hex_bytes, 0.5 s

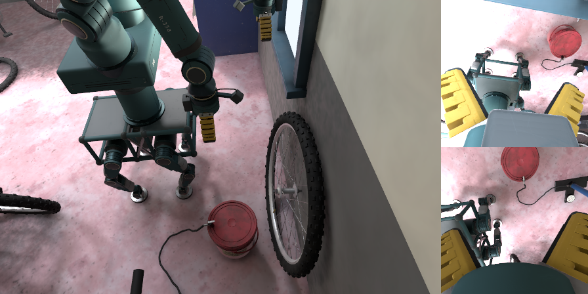R -86 579 542, 0 100 0, 4 0 -100, 87. L 98 530 915, 0 100 0, 4 0 -100, 87. Camera 1388, -7 78 62, 100 9 0

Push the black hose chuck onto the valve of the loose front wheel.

80880290080080080000A7FD7FD902800800800009
